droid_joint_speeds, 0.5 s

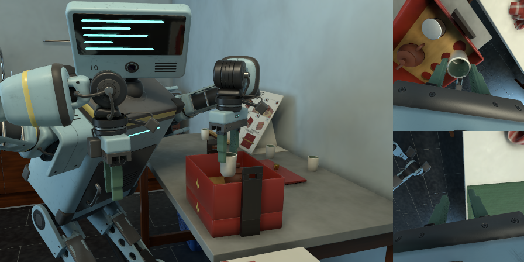R joints -3 114 58 119 115 -96 -13, 411 -337 191, 1 0 -100, 88 -48 1, 41. L joints 144 6 -86 79 109 -100 71, 501 -23 205, 0 0 -100, -6 -100 0, 43. Torso joints 302. Base. Camera 955 -837 479, -55 81 -22, 83 56 1

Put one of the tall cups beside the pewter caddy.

[0.00, 0.00, 0.00, 0.00, 0.00, 0.00, 0.00, 0.63, -0.11, 0.01, -0.05, 0.11, -0.09, 0.09, 0.05, 0.63, 0.000, 0.000, 0.000, 0.000]
